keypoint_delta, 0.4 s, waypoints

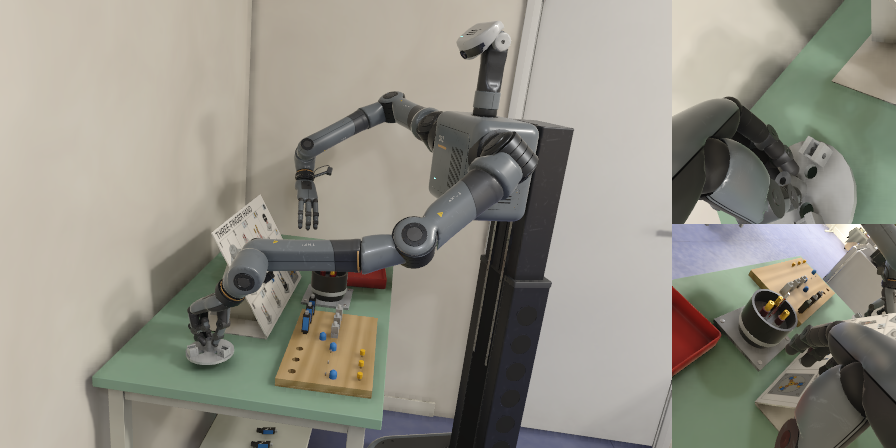R -48 508 1712, 1 100 -1, 14 -1 -99, 96, tips 17 -22 117, 30 115 118, 6 116 119, -19 116 116. L -234 619 1093, 0 100 0, 90 0 -43, 7, tips 16 -35 123, 25 -59 124, 6 -59 124, -13 -41 57. Base. Camera 679, 2 29 96, 100 -8 0

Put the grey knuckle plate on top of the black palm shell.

R500500500t500499500i500500500m500501500r500500500 L520416530492501501506501499t505470486i499516494m500514493r500499499
